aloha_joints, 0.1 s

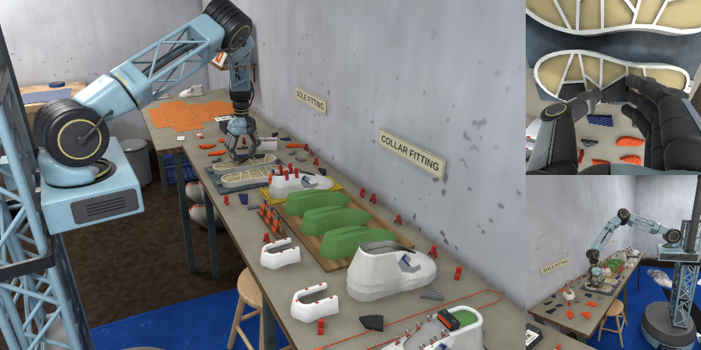R joints -12 64 39 84 -47 50 -109, 678 455 54, -1 0 -100, -100 8 1, 40, tips 0 -32 176, 30 29 178, 0 32 179, -30 27 178. Torso joints 624. Base. Camera 66 -983 717, 39 81 -44, 89 -45 -3
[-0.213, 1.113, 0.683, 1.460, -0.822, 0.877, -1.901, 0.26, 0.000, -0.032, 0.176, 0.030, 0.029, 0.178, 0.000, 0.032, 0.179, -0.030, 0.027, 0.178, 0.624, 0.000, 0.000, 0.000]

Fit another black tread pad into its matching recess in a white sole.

[-0.214, 1.113, 0.682, 1.461, -0.823, 0.875, -1.899, 0.26, 0.000, -0.033, 0.176, 0.030, 0.030, 0.178, 0.000, 0.033, 0.179, -0.030, 0.027, 0.178, 0.625, 0.000, 0.000, 0.000]
